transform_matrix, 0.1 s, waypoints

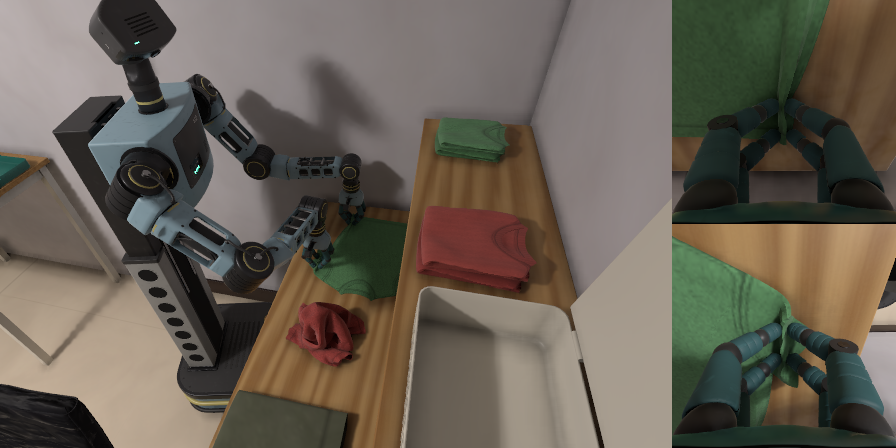R 408 -35 17, -1 0 -100, -97 26 1, 4, tips 19 -10 131, 19 11 131, -19 11 131, -19 -11 131. L 524 163 16, 0 0 -100, -96 27 0, 3, tips 19 7 132, 19 -12 131, -19 -11 131, -19 10 131. Base. Camera 494 -855 921, -2 74 -67, 100 -1 -5
right matrix: -0.262 -0.965 -0.006 0.408 -0.965 0.262 0.003 -0.035 -0.001 0.006 -1.000 0.017; gripper: 0.004; thumb: 0.019 -0.010 0.131; index: 0.019 0.011 0.131; middle: -0.019 0.011 0.131; ring: -0.019 -0.011 0.131
left matrix: -0.266 -0.964 0.000 0.524 -0.964 0.266 -0.002 0.163 0.002 -0.001 -1.000 0.016; gripper: 0.003; thumb: 0.019 0.007 0.132; index: 0.019 -0.012 0.131; middle: -0.019 -0.011 0.131; ring: -0.019 0.010 0.131
base: 0.000 0.000 0.000

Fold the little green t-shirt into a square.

right matrix: -0.268 -0.963 -0.007 0.411 -0.963 0.268 0.004 -0.036 -0.002 0.008 -1.000 0.015; gripper: 0.000; thumb: 0.019 -0.005 0.131; index: 0.019 0.005 0.131; middle: -0.019 0.006 0.131; ring: -0.019 -0.006 0.131
left matrix: -0.261 -0.965 0.002 0.526 -0.965 0.261 -0.004 0.163 0.003 -0.003 -1.000 0.015; gripper: 0.000; thumb: 0.019 0.001 0.131; index: 0.019 -0.007 0.131; middle: -0.019 -0.006 0.131; ring: -0.019 0.004 0.131
